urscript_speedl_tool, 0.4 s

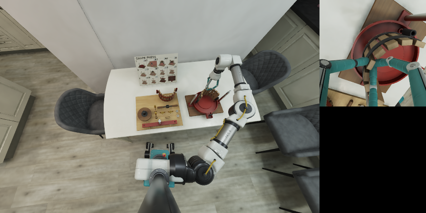R 433 831 521, 4 99 -14, 9 -15 -99, 4, tips 0 -14 198, 5 3 197, -4 3 197. Base. Camera 1771, -1 92 39, 100 1 0

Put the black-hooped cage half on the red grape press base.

speedl(in_tool([-0.002, -0.005, 0.034, 0.00, 0.00, 0.00]), a=5)
rq_move(202)
set_thumb([0.000, 0.000, 0.000])
set_index([0.000, 0.000, 0.000])
set_middle([0.000, 0.000, 0.000])
set_base([0.000, 0.000, 0.000])
